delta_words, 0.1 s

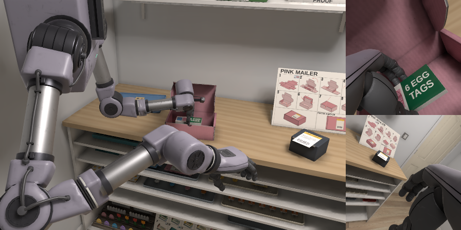R 158 498 637, 27 94 20, 78 -34 52, 52, tips 15 13 124, 24 80 126, 5 80 125, -14 81 121, -35 81 109. L 87 669 1316, -1 100 0, -17 0 -98, 52, tips 15 -12 124, 23 -79 126, 5 -79 125, -12 -42 56, -28 -40 51. Base. Camera 1593, 0 44 90, 100 -1 0

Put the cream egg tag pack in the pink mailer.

R right 0t500500501i500500500m500500500r500500500l500500500 L right 1 down 34 away 1 tipaway 0 close 15t501488499i499505500m500506499r500500500l500500500 B500500500
